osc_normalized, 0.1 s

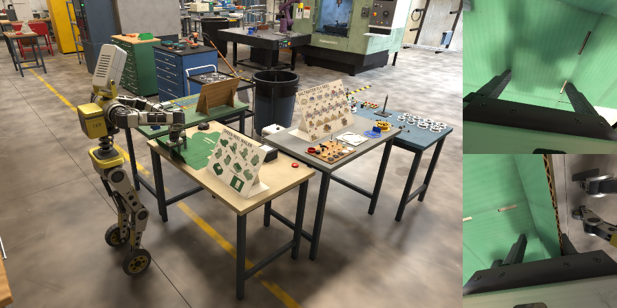R 403 -101 20, 0 7 -100, -100 -3 0, 55. L 520 19 15, 6 0 -100, -3 100 0, 110. Base. Camera -506 -1920 1120, 54 69 -48, 79 -61 0

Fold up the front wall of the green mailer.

[0.009, -0.005, 0.002, 0.000, -0.002, 0.007, 0.72, -0.002, 0.001, 0.009, -0.003, 0.001, 0.004, -0.27, 0.000, 0.000, 0.000]
